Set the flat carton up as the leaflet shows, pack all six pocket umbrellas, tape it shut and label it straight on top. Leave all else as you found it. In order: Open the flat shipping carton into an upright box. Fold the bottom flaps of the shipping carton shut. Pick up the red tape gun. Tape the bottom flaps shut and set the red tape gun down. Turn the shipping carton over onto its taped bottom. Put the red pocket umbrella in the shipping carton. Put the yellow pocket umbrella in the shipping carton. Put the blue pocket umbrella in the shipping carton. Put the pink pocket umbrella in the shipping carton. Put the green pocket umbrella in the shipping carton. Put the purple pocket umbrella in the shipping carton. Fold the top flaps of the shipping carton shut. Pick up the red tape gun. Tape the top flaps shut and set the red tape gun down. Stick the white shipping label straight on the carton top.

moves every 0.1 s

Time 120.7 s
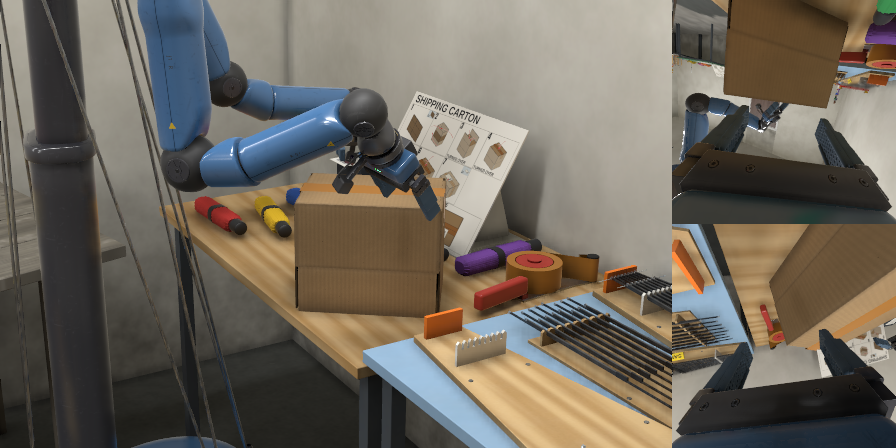C520 R530641675538579548436486575094e439622672 L516647771509521403600500509094e441615794

B495514438
B496512445
B496510453
B496509462
B497507471
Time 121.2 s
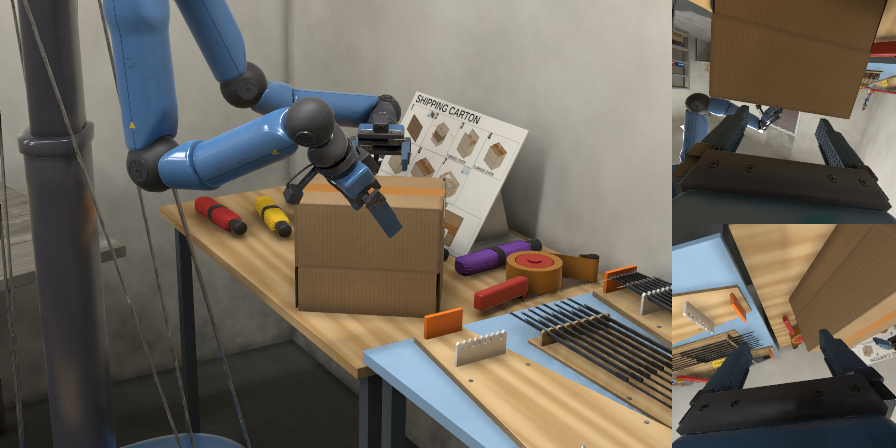C520 R516641658546579540451486586094e425622672 L520647754490521403600500490094e451615791

B498504480
B499502489
hold
hold
hold
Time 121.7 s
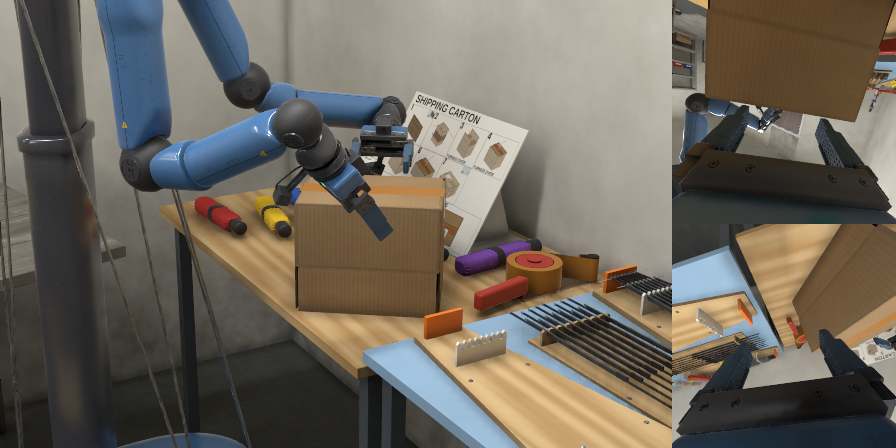C520 R514641655547579539453486587094e422622672 L521647752488521403599500487094e453615790

hold
hold
hold
R500505500e500505500 L500505500e500505500
R500513500e500513500 L500513500e500513500
R500520500e499519500 L500520500e500519500
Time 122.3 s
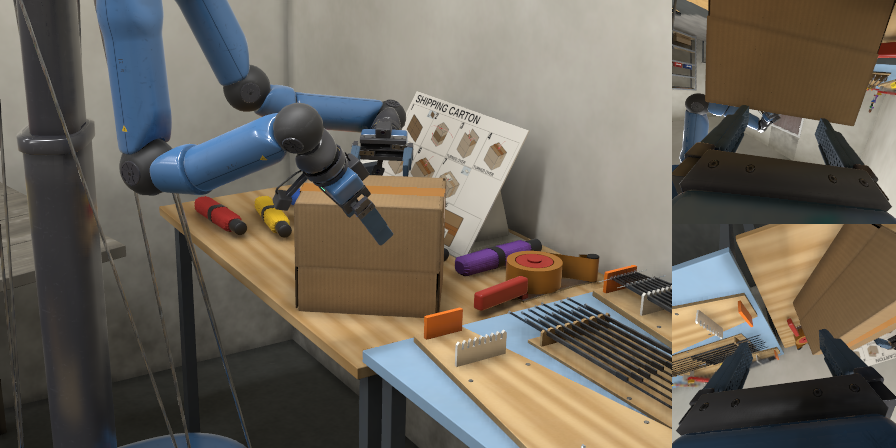C520 R514644655547579539453486587094e422624672 L521650752488521403599500487094e453617790

R500524500e499520501 L500524500e501520500
R500524500e499520501 L500523500e501519500
R500520500e500519500 L500520500e501519500
R500518500e500519500 L500519500e500519500
R500515500e501519499 L500515500e499520500
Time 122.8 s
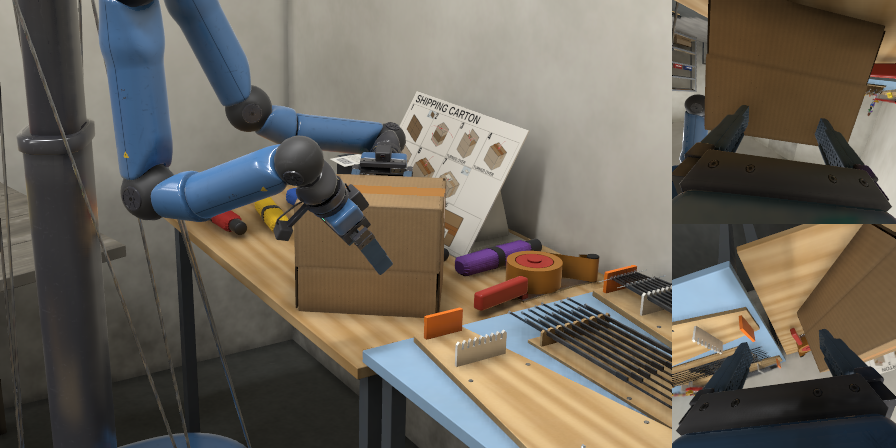C520 R514657655547579539453486587094e421635672 L521663752488521403599500487094e453628790

R500507500e502515499 L500507500e498516499
R500501500
hold
hold
hold
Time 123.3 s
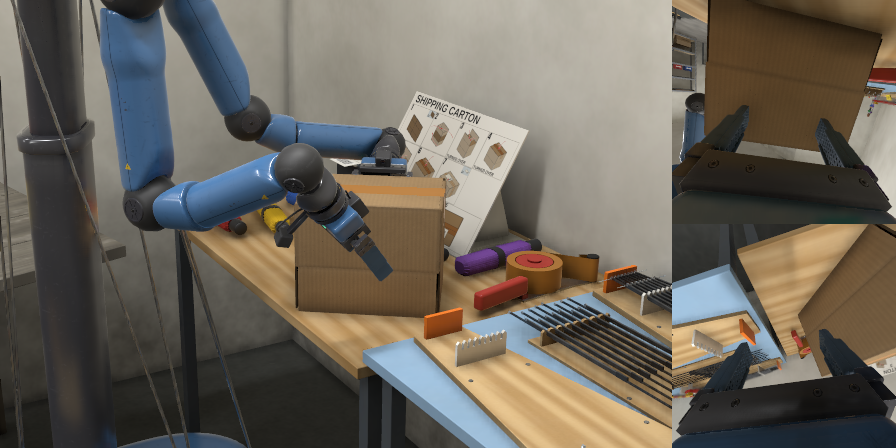C520 R514658655547579539453486587094e422639672 L521665752488521403599500487094e453632790

R500501504502496498500
R500503510505492495500
R500505518509486491500 L500500499
R500505525512480488500 L500500498
R500505528514478486500 L500500498500501500500
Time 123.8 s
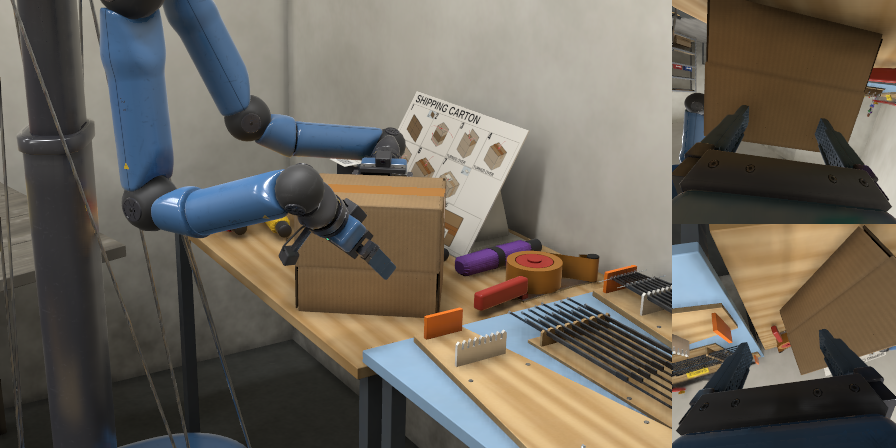C520 R514660663546567558434482573094e422639672 L521665751488521403599500487094e453632790

R499506529515477485500 L501500498
R498506530515476484500 L501500498
R497505529515476484500 L500500498
R496505527514477485500 L500500498
R496504524513480486500 L500500498500501500500
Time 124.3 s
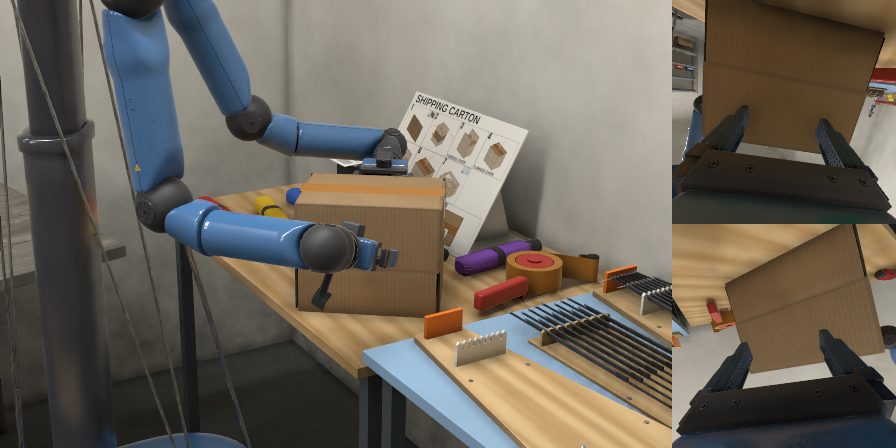C520 R513664679527534590405492531094e429638668 L521665750487521403599500487094e453632790

R497503518510485490500
R498502512506490494500
R498501506503495497500 L500500500
hold
hold
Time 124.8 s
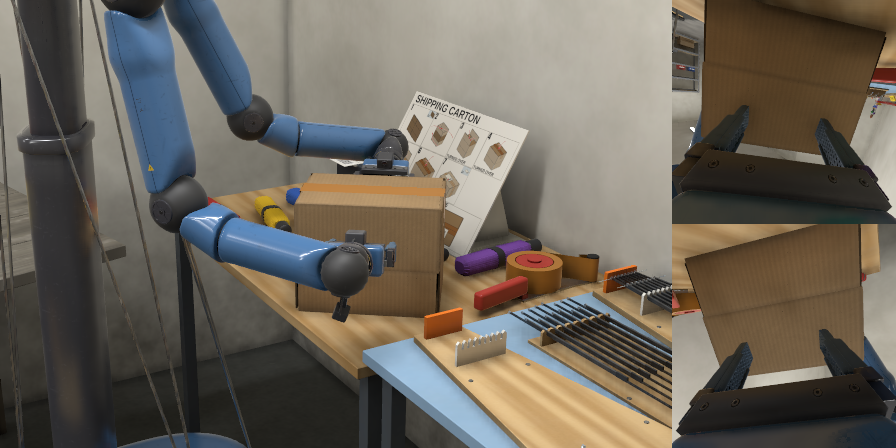C520 R512665685514520597401500514094e434638666 L521665750486521403599500486094e454632790

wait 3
R501500500 L501500500
hold
hold
R500500500
hold
hold
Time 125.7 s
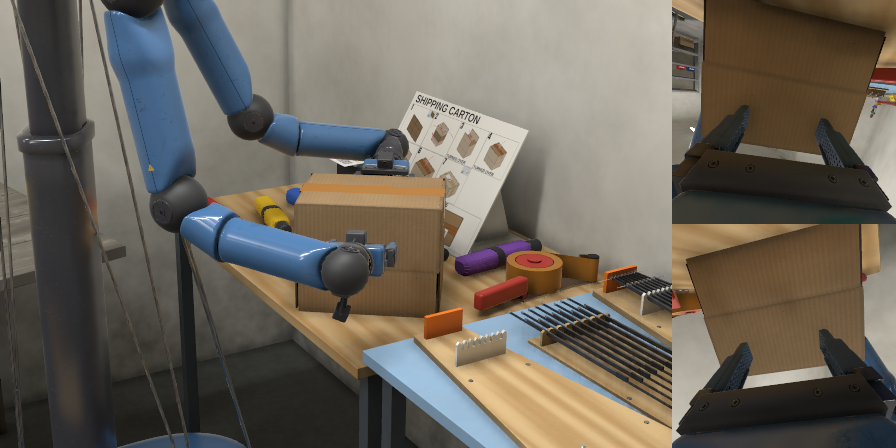C520 R512665685514521597401500515094e434638666 L521665750486521403599500486094e454632790

R501502503 L499501497
R502505507500499500500 L498504495500499500500
R502507512500498500500 L498507491
R503509516 L497509488500498500500
R504509516500499500500 L496509487
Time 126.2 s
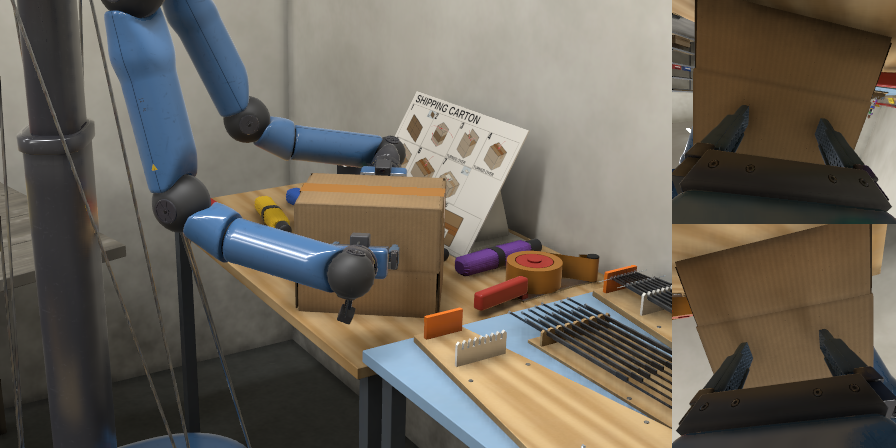C520 R513668690512521597401500513094e435637666 L521668746488521403599500488094e453633788

R503507514500499500500 L496507488
R502503511 L498503491500499500500
R501500508 L499500493
R499495504 L500496496
R499491504500500501500 L500491495
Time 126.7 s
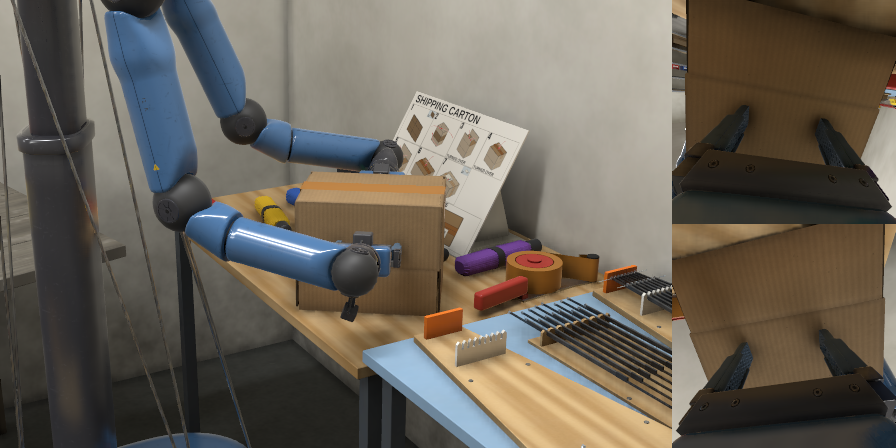C520 R514669694512521597401500512094e436637667 L520669742488521403599500488094e451633787

R498485505501499504500 L498485495500499504500
R497480505502499509500 L497480496500499510500
R496478505504500515500 L496478496499499516500
R495478505507501520500 L496478495498499521500
R496480506509501522500 L496480495497498524500
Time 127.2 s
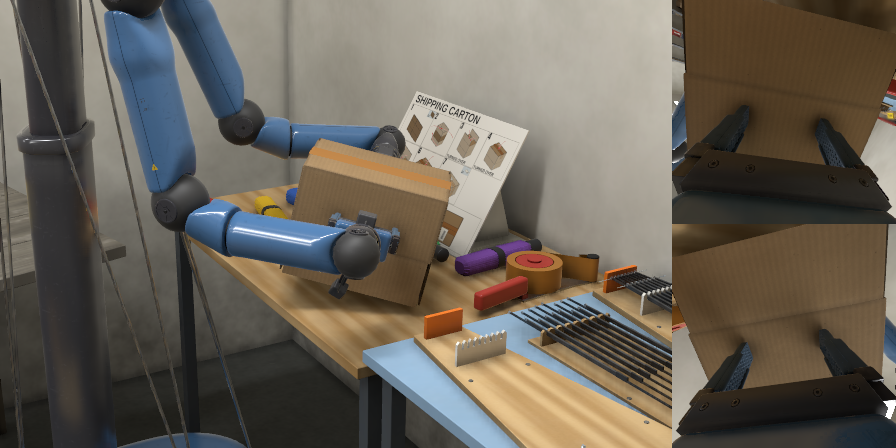C520 R513658695508515599404473512094e435638667 L518658742484515402596527489094e450634787

R496483506509502523500 L495482495497497525500
R495486506510503523500 L495486495496496525500
R495488506510504523500 L495490495496495525500
R496492505509504523500 L495493495497495525500
R496496505509505523500 L496496496498494524500
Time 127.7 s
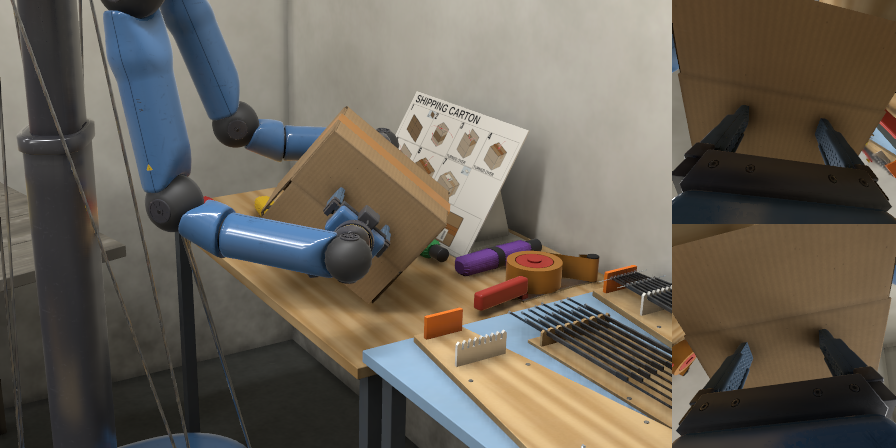C520 R511652695510502599424436509094e432638668 L516652742487502401577564491094e447635787

R496499504508506523500 L496500496498494524500
R497501504507506523500 L497503497498493525500
R498504504507507523500 L497505497499492525500
R498505504507507523500 L497505497500492525500
R498506503506507524500 L497506496500493525500
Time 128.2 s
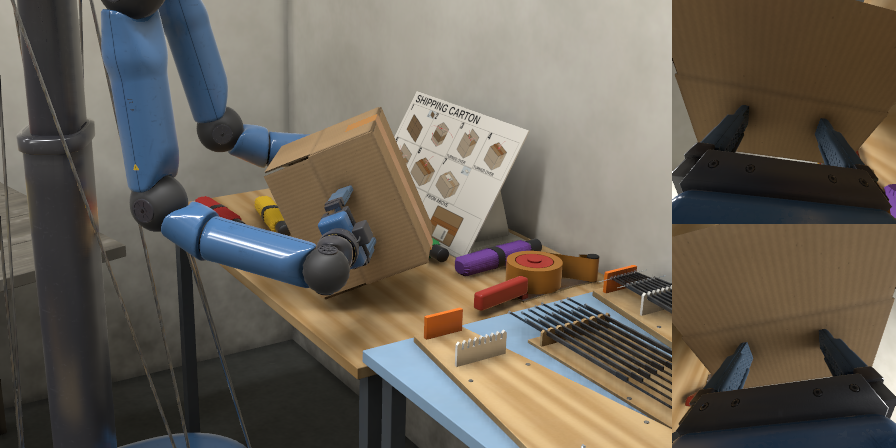C520 R509654695524495597464407504094e425639671 L515653743501495400536593496094e439637786

R498506503505507524500 L497507496501493524500
R499506504504506524500 L498506496502494524500
R499505504503504524500 L499506496502496525500
R500504504503502525500 L499505496503499525500
R501504504503500525500 L500504496503500525500
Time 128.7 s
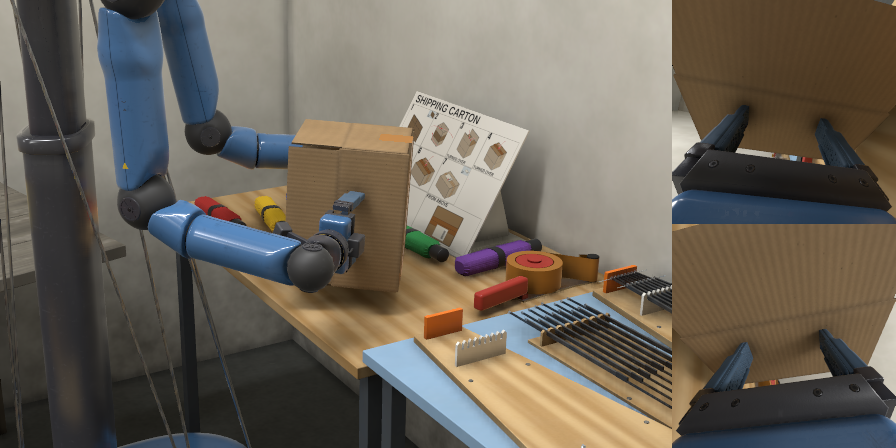C520 R508656695532501595506400499094e419639674 L514656743509501400494600501094e433638785

R502503504503500525500 L501503496503500525500
R502503504503500525500 L501502496503500525500
R501503504503500525500 L501502495503500525500
R501503504503500525500 L501503495503500525500
R502503504503500525500 L501504495503500526500
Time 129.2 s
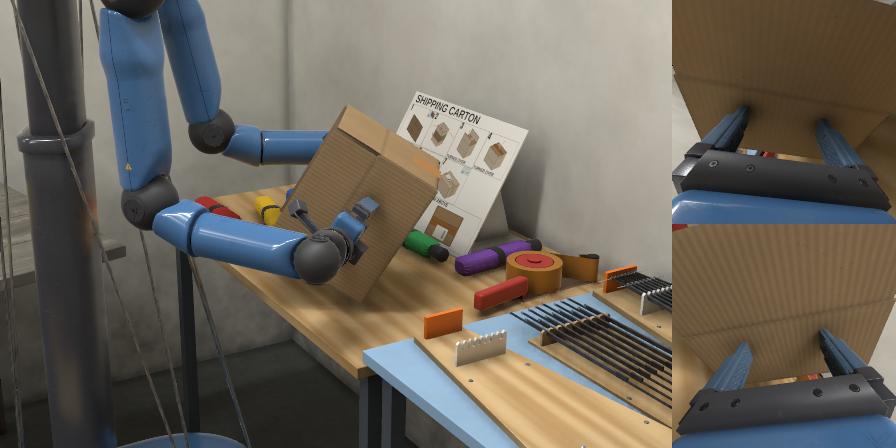C520 R509658695528511595555417493094e421639673 L515658743506512401445583507094e434638785

R503504504502500526500 L502505495503500526500
R504507504502500525500 L503507495503500525500
R504510504503500525500 L503509495503500525500
R504513504503500525500 L503512495503500525500
R504516504503500525500 L503515495503500525500
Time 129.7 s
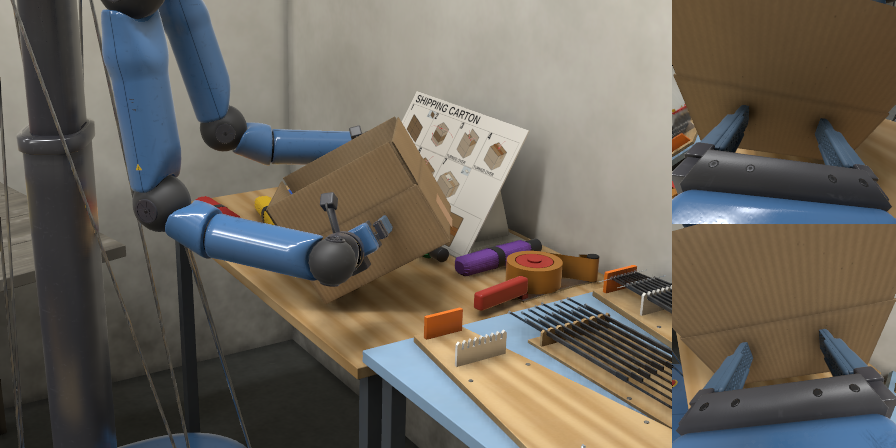C520 R511663695522518596585449490094e426639671 L517663743499518402415551510094e440637786

R504518504503500525500 L503518495503500525500
R504520504502500525500 L504521495503499525500
R504522504502500523500 L504523495503499522500
R503524504502500520500 L503524495503500519500
R502522504501500515500 L502522495502500515500
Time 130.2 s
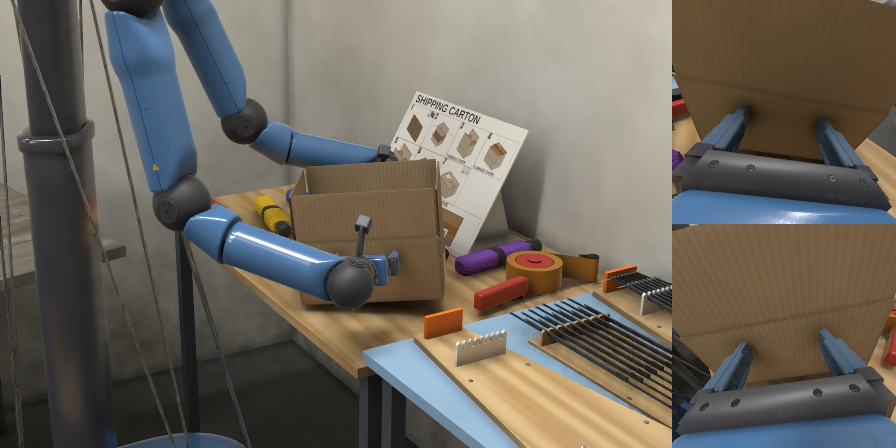C520 R514675695513520597599493488094e435638667 L519675743490520403401507512094e451633787

R501519504501499510500 L501519495502500510500
R500514504500499505500 L500514495501500505500
R500509504 L499509495501500502500
R499505504 L499505496
R499503504500500500500
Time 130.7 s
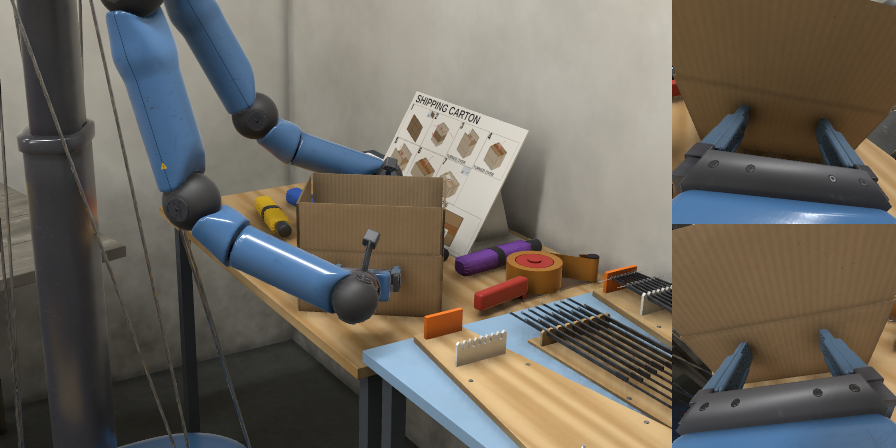C520 R514680694512520597599500488094e440636665 L520680742489520403401500512094e457631788

hold
hold
hold
R499502502 L499502497
R499502500 L499502500
R498498495 L500498505
